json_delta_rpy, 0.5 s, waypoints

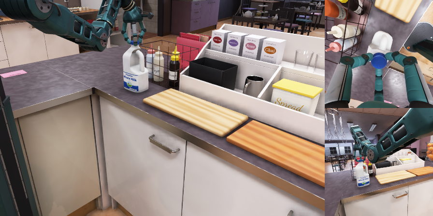R 388 504 1145, 7 3 -100, -86 -50 -8, 34, tips 0 -25 152, 22 13 152, -22 13 152. Camera 313 -793 1430, 15 88 -44, 99 -15 2

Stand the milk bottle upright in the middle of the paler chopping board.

{"arm": {"position": {"x": -0.5, "y": -0.7, "z": 30.7}, "rotation": {"roll": 0.6, "pitch": -0.1, "yaw": 0.0}, "grip": 0.13, "thumb": {"thumb_x": 0.0, "thumb_y": 34.4, "thumb_z": -20.5}, "index": {"index_x": -39.4, "index_y": -23.5, "index_z": -30.5}, "middle": {"middle_x": 38.5, "middle_y": -23.0, "middle_z": -30.5}}}
